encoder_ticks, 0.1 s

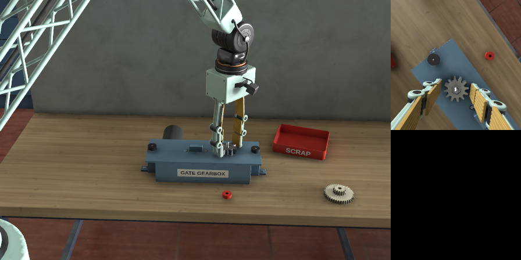R joints 47 40 103 0 38 -92, 552 -569 103, 0 0 -100, -71 71 0, 69. Torso joints 150. Base. Camera -731 -521 884, 87 3 -50, 4 -100 1
2587,2502,3216,2045,2476,999,69,150,0,0,2048

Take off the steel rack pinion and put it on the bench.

2587,2503,3216,2045,2476,1005,43,150,0,0,2048
